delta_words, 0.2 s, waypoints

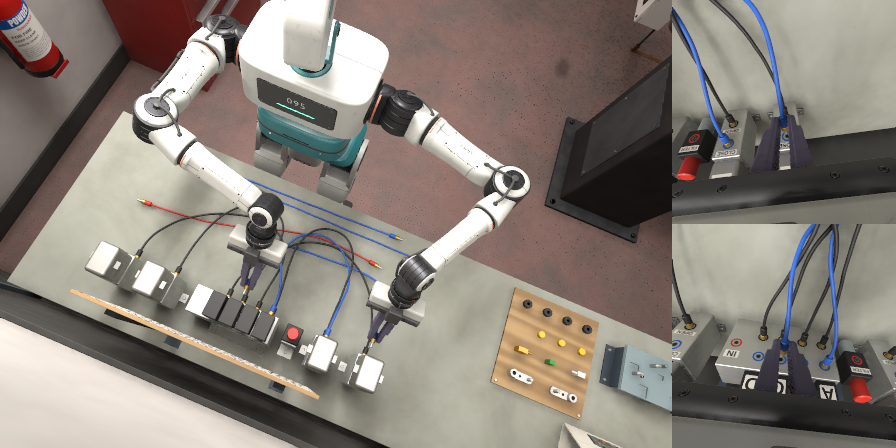R -92 1122 205, -18 88 -44, 93 0 -37, 12. L 234 1121 76, -18 88 -44, 93 0 -38, 12. Base. Camera 1241, 11 94 31, 99 -12 0

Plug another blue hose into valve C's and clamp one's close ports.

R left 3 down 8 near 8 cw 1 close 12 L left 3 down 10 near 9 tipaway 0 close 12 B500500500
